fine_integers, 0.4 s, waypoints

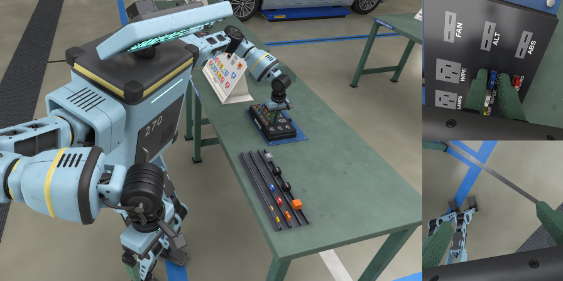R 372 -425 332, 0 0 -100, 0 -100 0, 110. L 347 569 63, 0 0 -100, -71 -70 0, 16. Base. Camera 633 -694 952, -34 69 -64, 88 47 4
37229,-42500,33232,31411,-4,36,11000,34653,56930,6342,28951,-12178,-22,1616,0,0,0

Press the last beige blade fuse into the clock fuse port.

37236,-42495,33206,31411,-4,27,11000,34813,56695,7340,28950,-12191,-11,1607,-14,-4,4
